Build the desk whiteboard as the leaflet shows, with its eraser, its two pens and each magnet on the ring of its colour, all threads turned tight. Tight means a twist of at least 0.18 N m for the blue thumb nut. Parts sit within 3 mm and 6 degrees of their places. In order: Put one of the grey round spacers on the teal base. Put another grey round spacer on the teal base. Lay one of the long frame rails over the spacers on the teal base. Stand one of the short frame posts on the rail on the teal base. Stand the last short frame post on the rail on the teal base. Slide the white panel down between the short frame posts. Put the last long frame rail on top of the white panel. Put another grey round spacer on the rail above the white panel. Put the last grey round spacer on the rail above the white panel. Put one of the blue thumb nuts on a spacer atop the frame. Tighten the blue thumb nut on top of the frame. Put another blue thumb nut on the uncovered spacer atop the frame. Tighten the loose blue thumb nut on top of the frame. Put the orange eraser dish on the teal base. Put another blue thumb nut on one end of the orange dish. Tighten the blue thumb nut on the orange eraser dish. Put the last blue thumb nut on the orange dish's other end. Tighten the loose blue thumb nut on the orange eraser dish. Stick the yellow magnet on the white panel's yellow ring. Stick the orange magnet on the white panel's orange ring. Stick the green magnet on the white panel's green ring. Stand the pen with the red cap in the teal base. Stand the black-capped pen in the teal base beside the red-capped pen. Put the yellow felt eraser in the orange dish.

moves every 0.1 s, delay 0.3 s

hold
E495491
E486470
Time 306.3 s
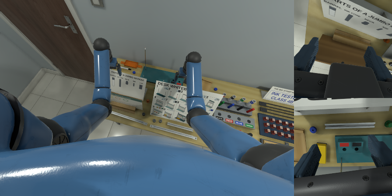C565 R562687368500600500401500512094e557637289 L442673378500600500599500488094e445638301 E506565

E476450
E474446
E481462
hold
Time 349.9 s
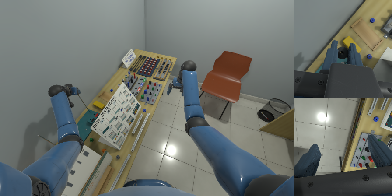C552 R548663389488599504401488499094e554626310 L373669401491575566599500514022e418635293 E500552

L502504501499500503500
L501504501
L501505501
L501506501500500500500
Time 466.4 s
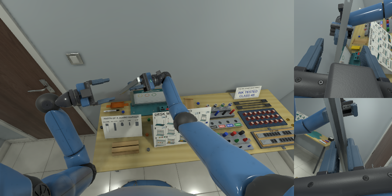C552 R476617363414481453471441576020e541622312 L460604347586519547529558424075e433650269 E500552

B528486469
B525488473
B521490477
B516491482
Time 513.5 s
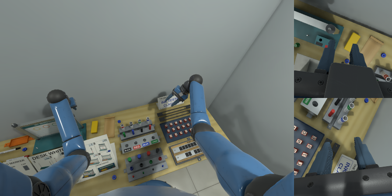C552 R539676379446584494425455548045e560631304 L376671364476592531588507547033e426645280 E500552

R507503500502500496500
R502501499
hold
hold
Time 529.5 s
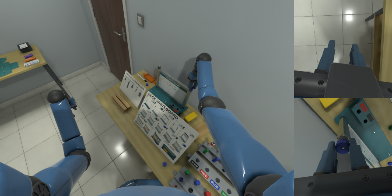C552 R579662402500600500402500482027e566607323 L377671364476592531588507547033e426645280 E500552

hold
R501502500500504500500
R501502500500521500500
R501502500500540500500
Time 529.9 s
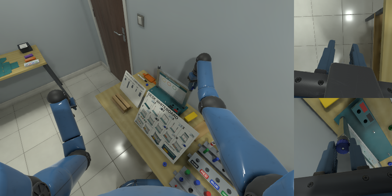C552 R579662402500600500402500482027e566607323 L377671364476592531588507547033e426645280 E500552

R501502500499549500500
R501502500499551500500
R501502500500551500500
R501502500500550500500
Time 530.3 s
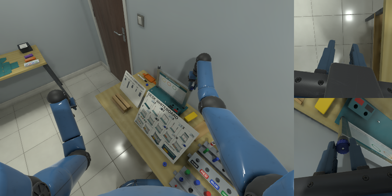C552 R579662402500600500402500522027e566607323 L377671364476592531588507547033e426645280 E500552

R501502500499550500500
R501502500499551500500
R501502500500551499500
R501502500499551499500
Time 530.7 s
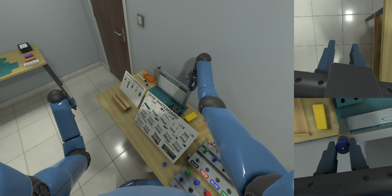C552 R579662402500600500444500583027e566607323 L377671364476592531588507547033e426645280 E500552

R501502500499551500500
R501502500500550500500
R501501500499550500500
R501501500499551500500
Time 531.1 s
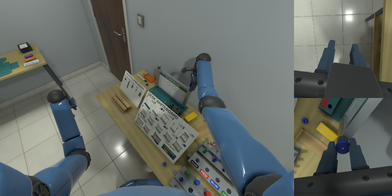C552 R579662402500600500508500600027e566607323 L377671364476592531588507547033e426645280 E500552

R501501500500551500500
R501501500500548500510
R501501500500530500506
hold
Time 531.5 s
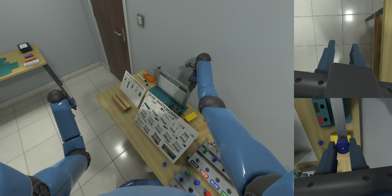C552 R579662402500600500581500559027e566607323 L377671364476592531588507547033e426645280 E500552

hold
R500500499500497500500
R499499499500477500500
R499499500500456500500
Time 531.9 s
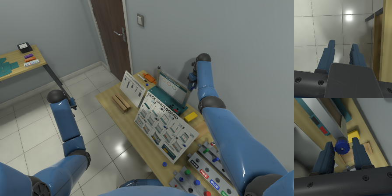C552 R579663402500600500596500527037e566607323 L376671364476592531588507547033e426645280 E500552

R500499500500447500500
R500500500500445500500
R500500500500445500500
R500500500500445500500
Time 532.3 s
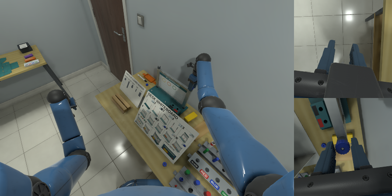C552 R579663402500600500581500558033e566607323 L376671364476592531588507547033e426645280 E500552

R500500499500445500500
R500500499500445500500
R500499500500445500500
R500499500500445500500
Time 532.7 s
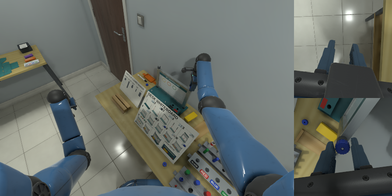C552 R579663402500600500501500600033e566607323 L376671364476592531588507547033e426645280 E500552

R500499500500445500500
R500500499499445500500
R500500500500445500500
R500500500500445500500
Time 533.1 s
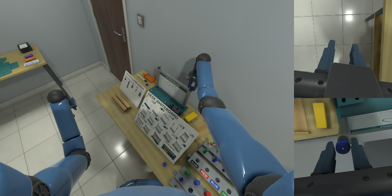C552 R579663402500600500426500568033e566607323 L376671364476592531588507547033e426645280 E500552

R500500499500445500500
R500499500500445500500
R500500500500445500500
R500499500500445500500
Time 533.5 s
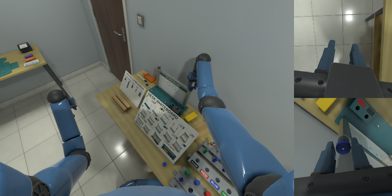C552 R579663402500600500400500491033e566607323 L376671364476592531588507547033e426645280 E500552

R500500499500445500500
R500500499500449500485
R500500499500468500500
R500499500500489500500
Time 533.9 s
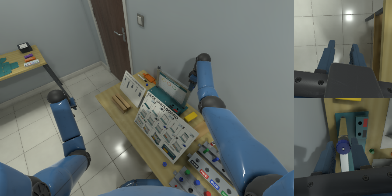C552 R579663402500600500440500420033e566607323 L376671364476592531588507547033e426645280 E500552

hold
hold
hold
R500499500500504500500
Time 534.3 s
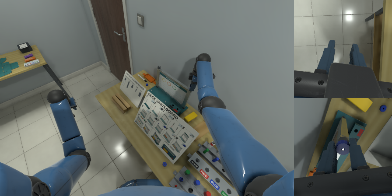C552 R579663402500600500475500403027e566607323 L376671364476592531588507547033e426645280 E500552

R500499500500523500500
R500499500500544500500
R500499500500553500500
R500499500500555500500
R500499500500555500500
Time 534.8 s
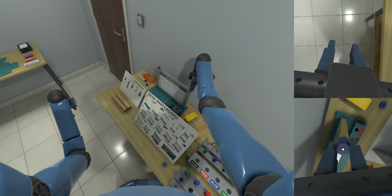C552 R579663402500600500461500408027e566607323 L376671364476592531588507547033e426645280 E500552

R500499500500555500500
R501499500500555500500
R501499500500555500500
R501499500500555500500
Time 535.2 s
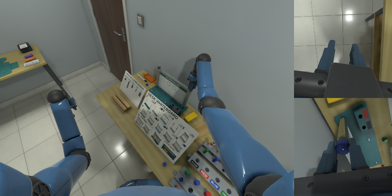C552 R579663402500600500406500466027e566607323 L376671364476592531588507547033e426645280 E500552

R501499501500555500500
R501499500500555500500
R501499500500555500500
R501499500499555500500
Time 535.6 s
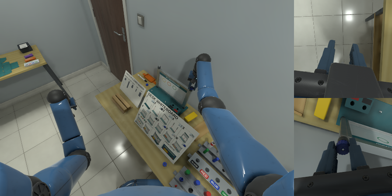C552 R579663402500600500407500538027e566607323 L377671364476592531588507547033e426645280 E500552

R501499500500555500500
R501499500500555500500
R501499500500555500500
R501499500499556500500
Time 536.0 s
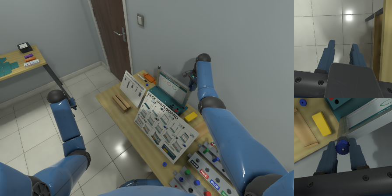C552 R579663402500600500476500597027e566607323 L377671364476592531588507547033e426645280 E500552

R501499500499555500500
R501499499500555500500
R501499499500551500500
R501499499499532500500
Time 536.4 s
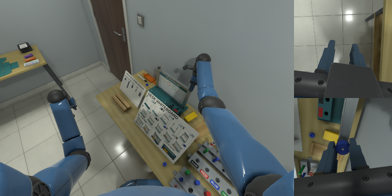C552 R579663402500600500556500583027e566607323 L377671364476592531588507547033e426645280 E500552

hold
R501499499500502500500
hold
hold
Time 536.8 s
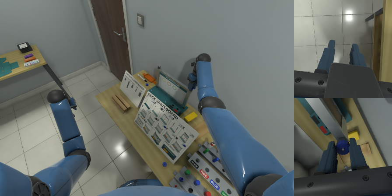C552 R579663402500600500596500528027e566607323 L377671364476592531588507547033e426645280 E500552

R501499499500499500510
R501499499500499500506
hold
hold
hold
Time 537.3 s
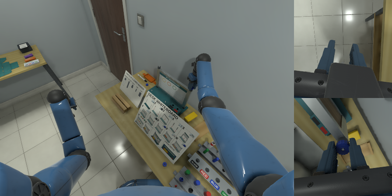C552 R579663402500600500596500527027e566607323 L377671364476592531588507547033e426645280 E500552

hold
R500500500500496500500
R499500500500477500500
R499500500500456500500
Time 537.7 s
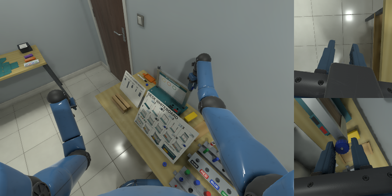C552 R579663402500600500596500527033e566607323 L376671364476592531588507547033e426645280 E500552

R500500499500447500500
R500499499500446500500
R500499500500445500500
R500500500500444500500
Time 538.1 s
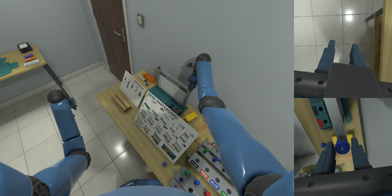C552 R579663402500600500575500566033e566607323 L377671364476592531588507547033e426645280 E500552

R500500500500445500500
R500500500500445500500
R500499500500445500500
R500499499500445500500
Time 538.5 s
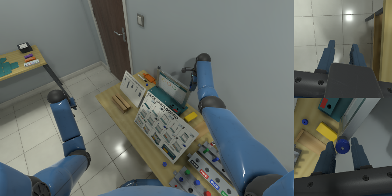C552 R579663402500600500501500600033e566607323 L376671364476592531588507547033e426645280 E500552

R500500499500445500500
R500500499500445500500
R500499500500445500500
R500499500500445500500
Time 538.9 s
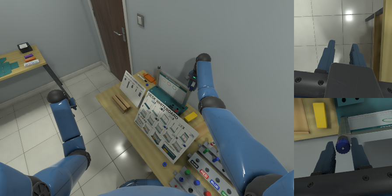C552 R579663402500600500434500575033e566607323 L376671364476592531588507547033e426645280 E500552

R500499500500446500500
R500500500500445500500
R500500500500445500500
R500500499500445500500
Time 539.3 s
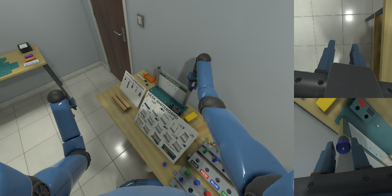C552 R579663402500600500400500491033e566607323 L376671364476592531588507547033e426645280 E500552

R500500499500445500500
R500500500500449500485
R500499500500469500500
R500499500500489500500
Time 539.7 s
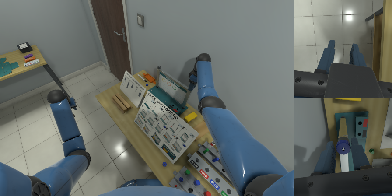C552 R579663402500600500432500426033e566607323 L376671364476592531588507547033e426645280 E500552

hold
hold
hold
R500500500500504500500
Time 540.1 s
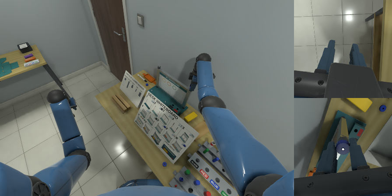C552 R579663402500600500475500403027e566606323 L376671364476592531588507547033e426645280 E500552

R500500500500523500500
R500500500500544500500
R500500500500554500500
R500500500500555500500
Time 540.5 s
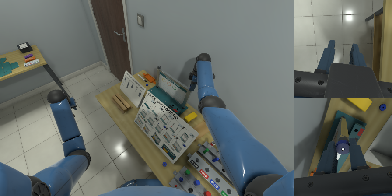C552 R579663402500600500469500405027e566606323 L376671364476592531588507547033e426645280 E500552

R500500500500555500500
R500500500500555500500
R501500500499555500500
R501500501499555500500
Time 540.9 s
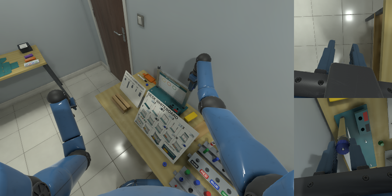C552 R579663402500600500410500456027e566607323 L376671364476592531588507547033e426645280 E500552

R501500501500555500500
R501500501500555499500
R501500500500555499500
R501499500500555499500
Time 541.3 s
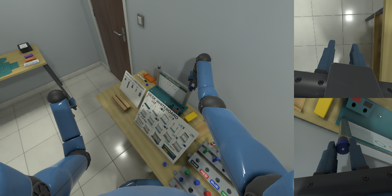C552 R579663402499600500404500528027e566607323 L377671364476592531588507547033e426645280 E500552

R501499500499555499500
R501499500499555500500
R501499500500555500500
R501499500499555499500
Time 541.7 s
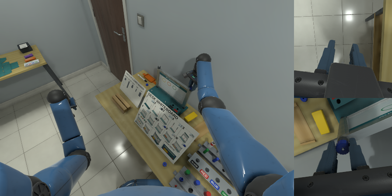C552 R579663402500600500466500594027e566607323 L377671364476592531588507547033e426645280 E500552

R501499500499555500500
R501499500500555500500
R501499500500555500500
R501499499500552500500
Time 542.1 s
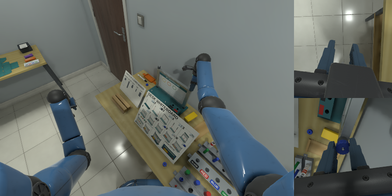C552 R579663402500600500547500588027e566607323 L377671364476592531588507547033e426645280 E500552

R501499499500532500500
R501499499500511500500
hold
hold
